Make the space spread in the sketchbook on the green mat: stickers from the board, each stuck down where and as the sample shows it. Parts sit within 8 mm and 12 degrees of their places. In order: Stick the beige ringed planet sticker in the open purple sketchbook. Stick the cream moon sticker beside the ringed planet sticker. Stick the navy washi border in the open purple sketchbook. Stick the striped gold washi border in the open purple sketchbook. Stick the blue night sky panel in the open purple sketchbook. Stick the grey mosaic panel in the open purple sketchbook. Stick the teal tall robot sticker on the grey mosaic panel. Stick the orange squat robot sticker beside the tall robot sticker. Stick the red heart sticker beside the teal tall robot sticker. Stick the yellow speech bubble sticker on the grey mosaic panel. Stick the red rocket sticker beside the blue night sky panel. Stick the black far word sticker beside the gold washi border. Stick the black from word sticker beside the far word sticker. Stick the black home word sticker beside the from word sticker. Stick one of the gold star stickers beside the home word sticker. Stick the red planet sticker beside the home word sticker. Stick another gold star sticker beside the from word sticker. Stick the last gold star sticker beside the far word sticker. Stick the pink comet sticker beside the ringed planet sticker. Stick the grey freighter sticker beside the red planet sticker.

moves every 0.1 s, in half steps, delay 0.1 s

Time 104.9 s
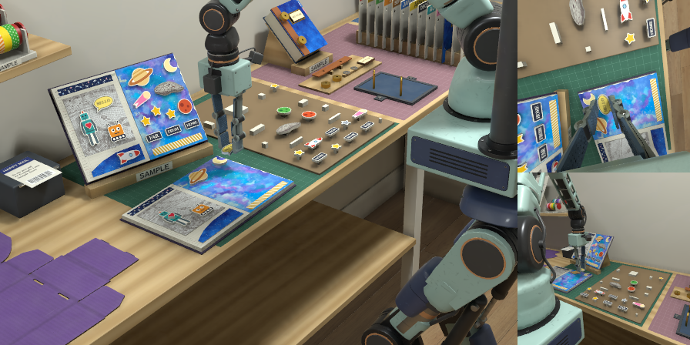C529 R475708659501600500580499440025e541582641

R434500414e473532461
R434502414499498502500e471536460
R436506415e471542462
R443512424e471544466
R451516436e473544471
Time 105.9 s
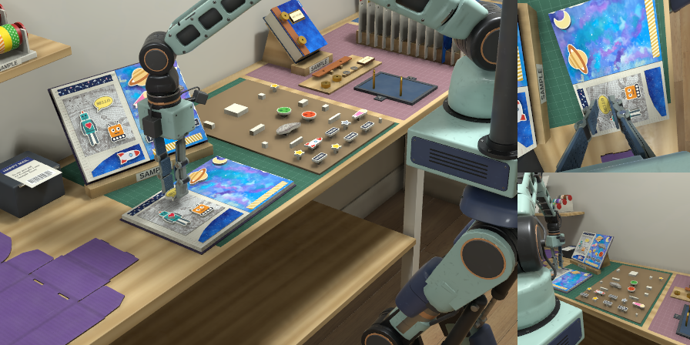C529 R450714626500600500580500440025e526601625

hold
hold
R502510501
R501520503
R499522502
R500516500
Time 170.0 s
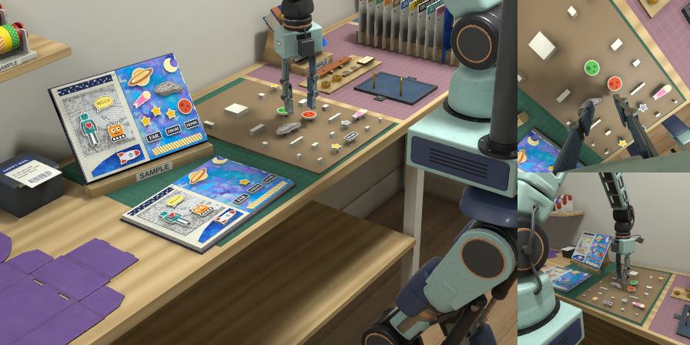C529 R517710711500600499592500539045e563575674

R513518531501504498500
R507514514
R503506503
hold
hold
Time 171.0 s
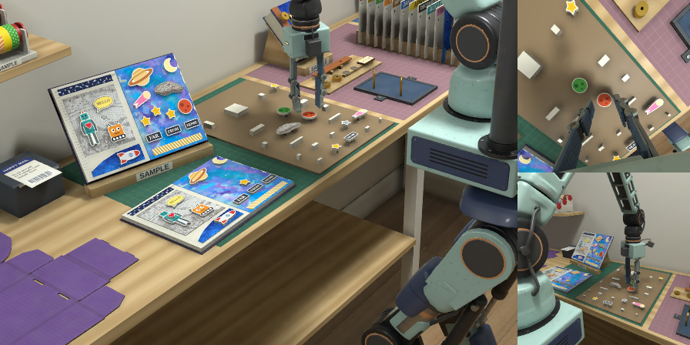C529 R521713719501600500593500536045e562578679

R500524500499502502500
R500518500
R500510500
hold
R500500500
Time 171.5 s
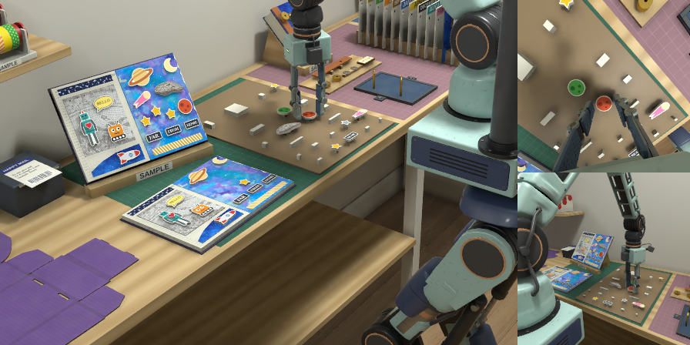C529 R521718719500600499593500536045e561580681

R500500500500500500484
hold
hold
hold
hold
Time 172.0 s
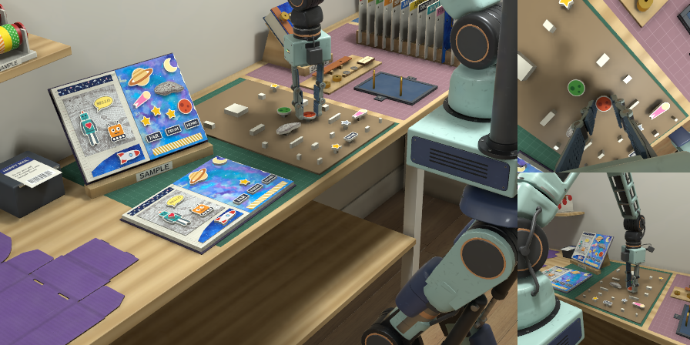C529 R521718719500600499593500536033e561580681

hold
R500492500500500500495
R500478500
R499470493
R493470482
R481474462501498498500
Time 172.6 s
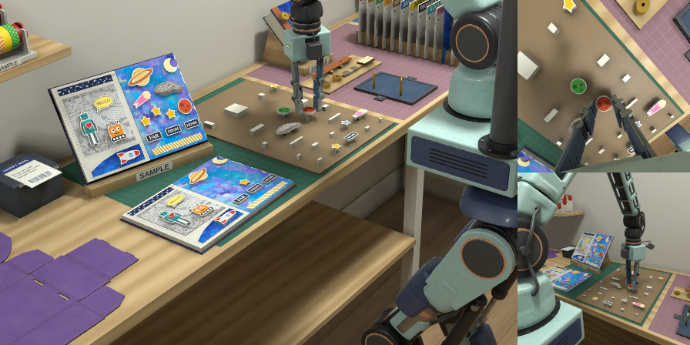C529 R521714719500600499593501536033e562578679

R470478437
R461482418500498500500
R454488407
R454494403
R451498399500498500500
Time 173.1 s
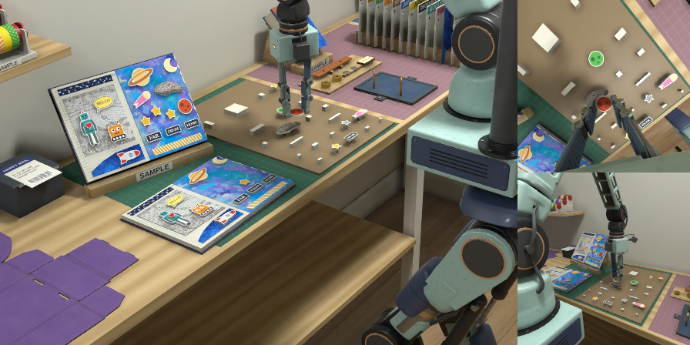C529 R512709701500600500593500537033e560573668

R452500402
R452500402
R452502402498498499500
R452504402
R455510410
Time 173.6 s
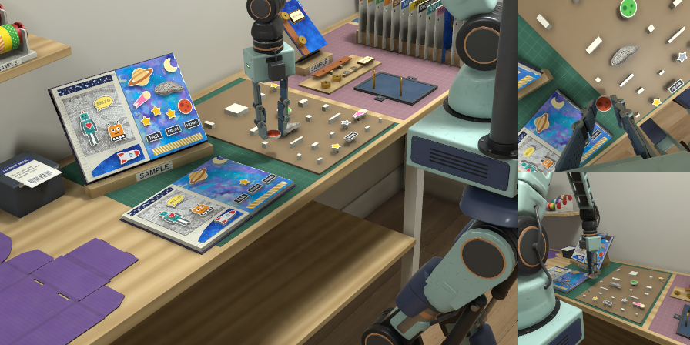C529 R499708673501600500592499538033e554573655

R461514417499498502500
R471520436
R478522458
R490520478
R497512492
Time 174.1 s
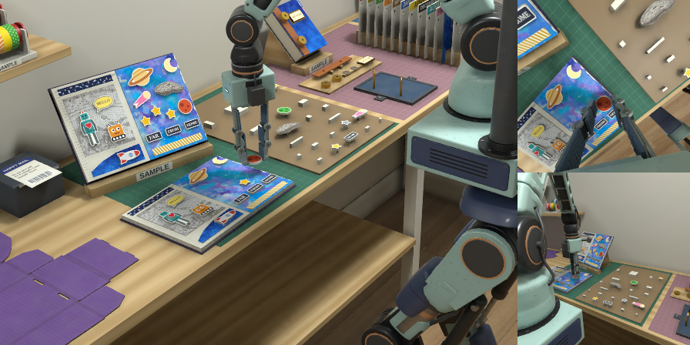C529 R489713653500600500592500539033e546577646

hold
hold
hold
R499510502
R501518503
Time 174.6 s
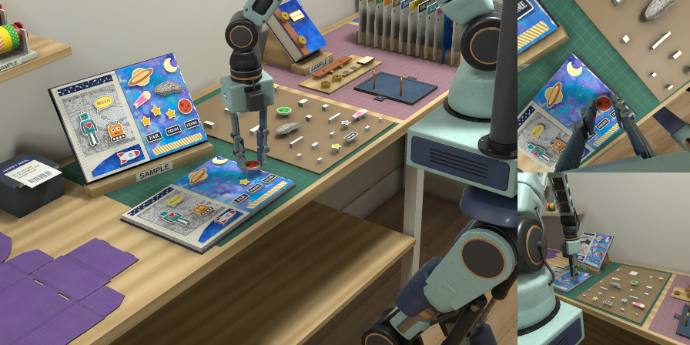C529 R488714652500600499592500539033e545578646

R501520503
R500516500
R500512500
R500508500500498500510
R500502500500498500505
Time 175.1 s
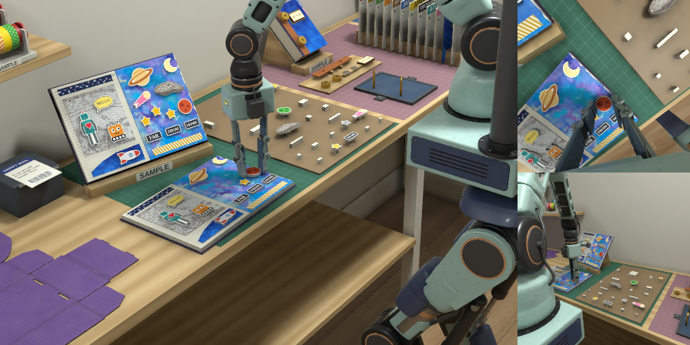C529 R489719653500600499592500539033e543580647

R500500500
hold
R500498500
R500490500
R500484500
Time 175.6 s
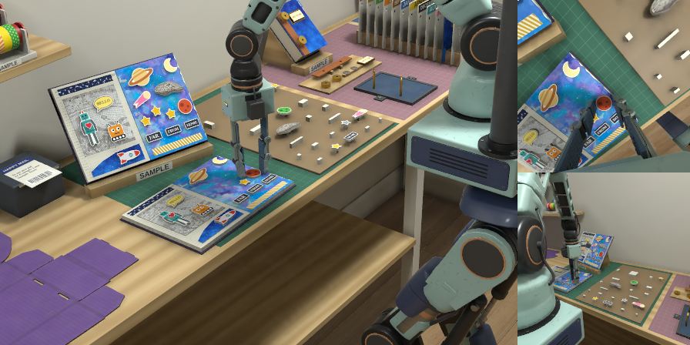C529 R489719653500600500592500540038e543580647

R500486500
R500494500
R500498500
hold
R500500500500500500472
hold
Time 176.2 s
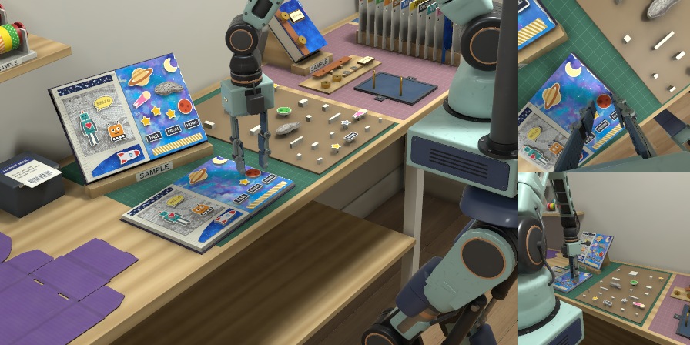C529 R489716653500600499592500540038e544579646

hold
hold
hold
hold
hold
R500506500
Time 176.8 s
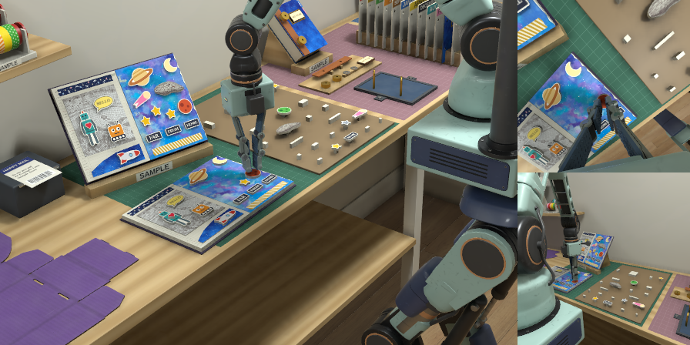C529 R489716653500600499592500540010e544579646

R500514500
R500516500
R500512500
R500506500
hold
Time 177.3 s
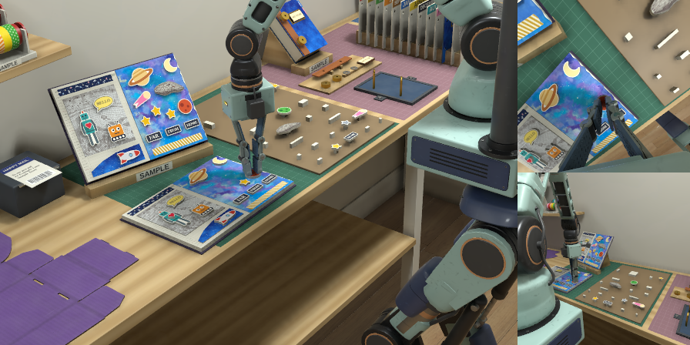C529 R489719653500600500592500540010e543580647

hold
R500492500
R502478501500502500523
R507468505500510500500
R516468509500516500500
R528470516500524500500
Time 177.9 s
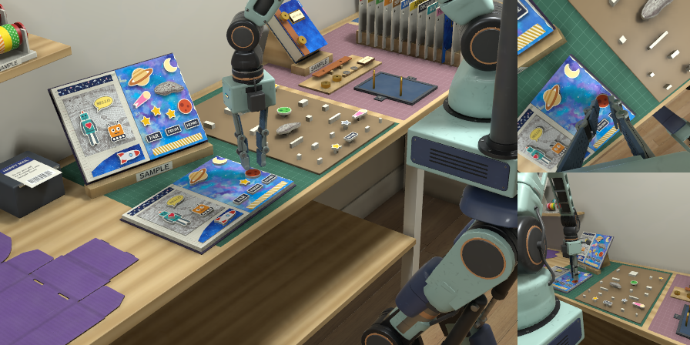C529 R490714653500600500593500536029e545578646

R543474522500532500500
R553482529501536498500
R557488530501536498500
R558494533500536500500
R559498531500534500500
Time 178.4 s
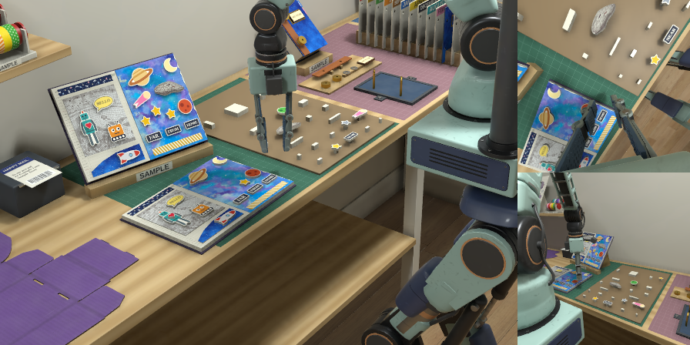C529 R503708660500600500600500505033e555571646

R557500530501534498500
R557500530501534498500
R556500532500534500500
R558502533501534498500
R557502530501534498500
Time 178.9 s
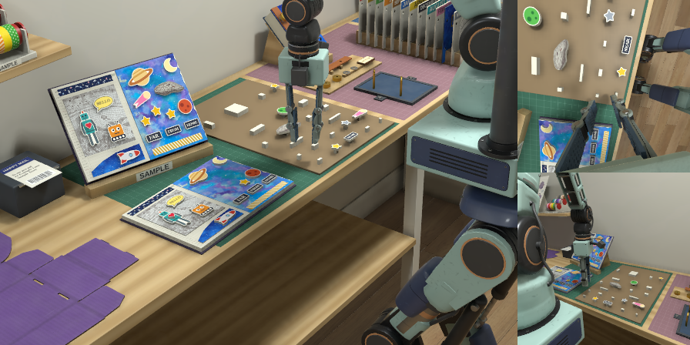C529 R519708669499600500596501472033e563566647

R557504530501536498500
R553508529500536500500
R545514523500534500500
R530516517501528498500
R518518510501518498500
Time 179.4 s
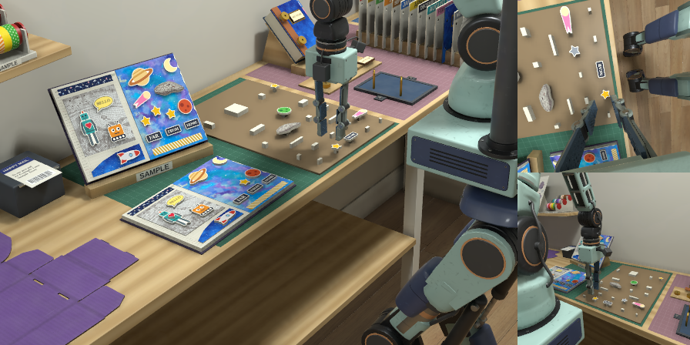C529 R533711676499600500581500442033e567564650

R508514506
R504508502500502500500
hold
hold
hold
R498512499
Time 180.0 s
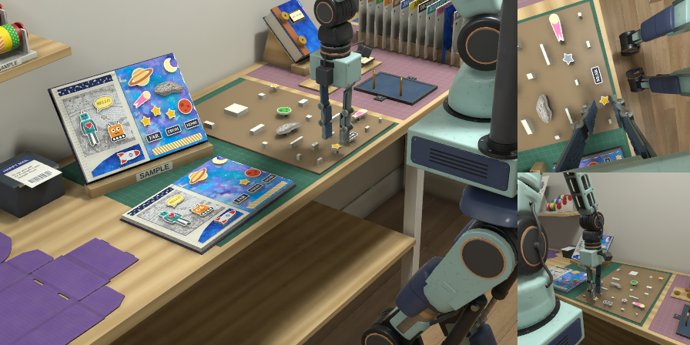C529 R535713677500600500578500437033e565566651

R499524497
R501524498
R500518500
R500510500
hold
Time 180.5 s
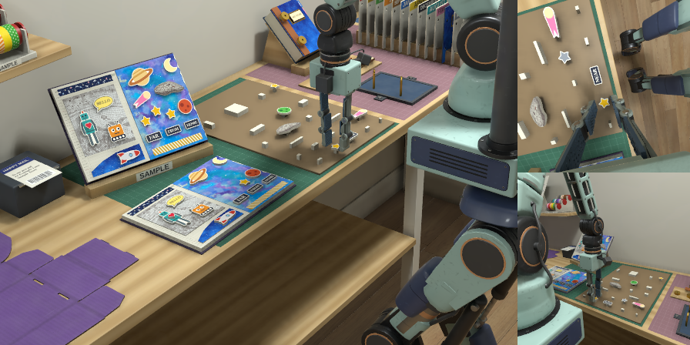C529 R534718677500600500578500437033e561568653

hold
R500500500500500500483
R500500500
hold
hold
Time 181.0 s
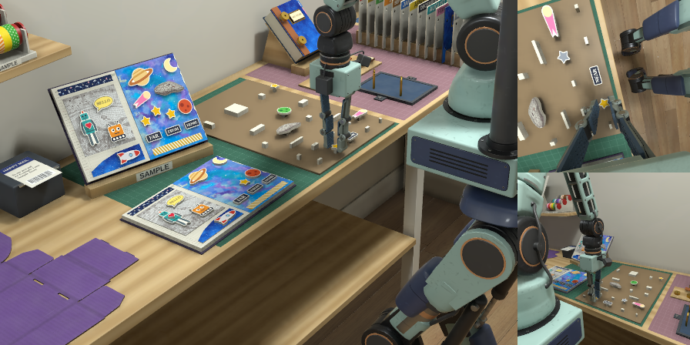C529 R534718677500600500578500437022e561568654

R500496500
R500484500
R498474499
R490470494
R478470486
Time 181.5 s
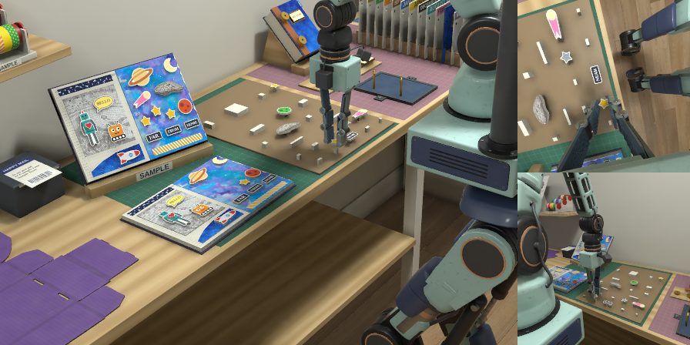C529 R534714677500600500578500437021e564567652

R458476471
R437480458501498498500
R423486450
R417492445e472512479
R415496445499498502500e467518482
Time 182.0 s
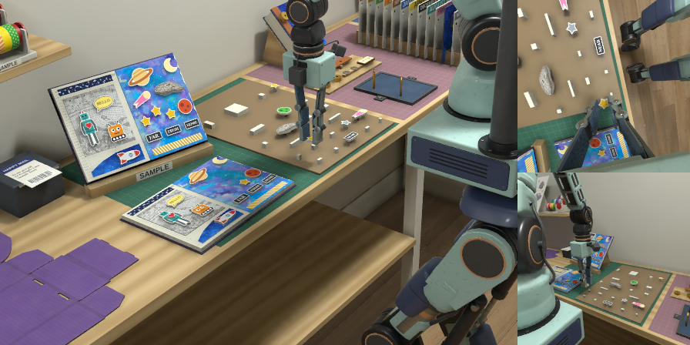C529 R521709668501600500579500438021e562566644

R415498445
R413500444
R413502444499498502500
R417504445
R418506446
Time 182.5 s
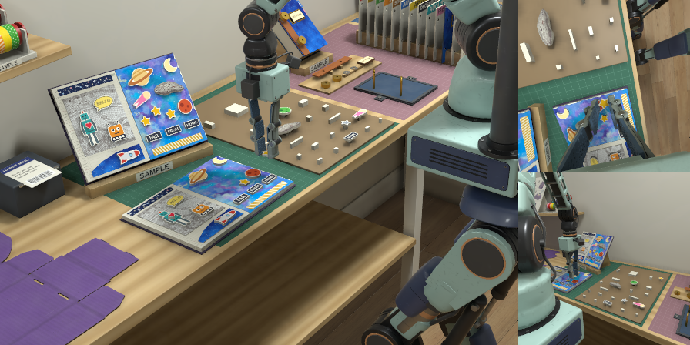C529 R494708652501600500580500439021e552572637

R425512451499498502500
R435518460
R453522472
R473524482
R489516491
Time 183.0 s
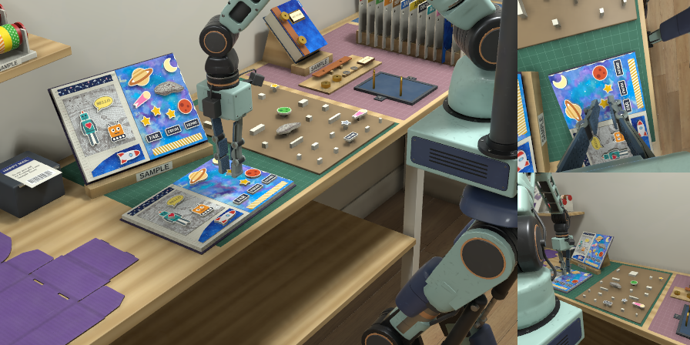C529 R477713641500600500580500440021e540582631

R496508498
hold
hold
hold
R502508501
R503518499
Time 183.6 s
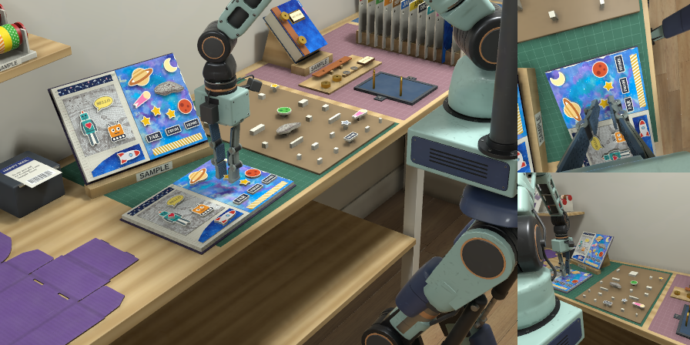C529 R476715640500600500580500440021e539584630

R501520498
R500516500
R500510500
R500508500500500500510
R500504500500500500505
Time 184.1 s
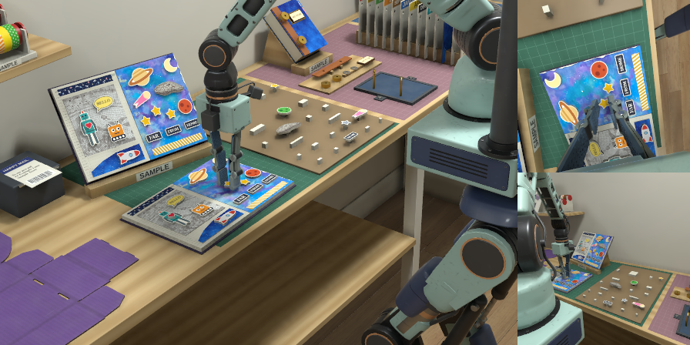C529 R476719640500600500580500440021e537586630

hold
hold
R500498500
R500490500
R500484500
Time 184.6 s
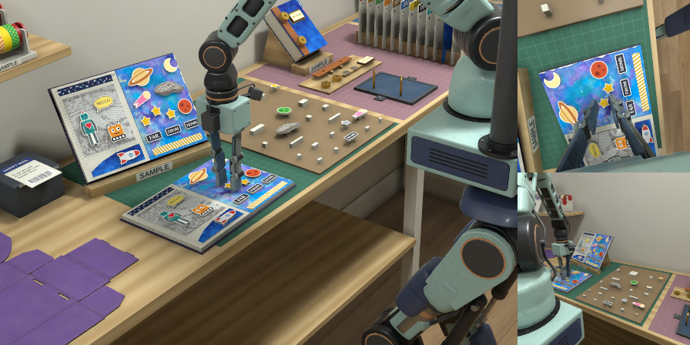C529 R476719640500600500580500440026e537586630

R500486500
R500494500
R500498500
hold
R500500500500500500481
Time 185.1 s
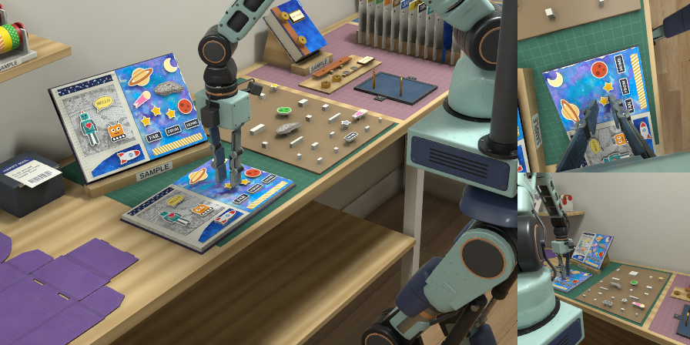C529 R476716640500600500580500440026e538585630

R500500500
hold
hold
hold
hold
R500504500
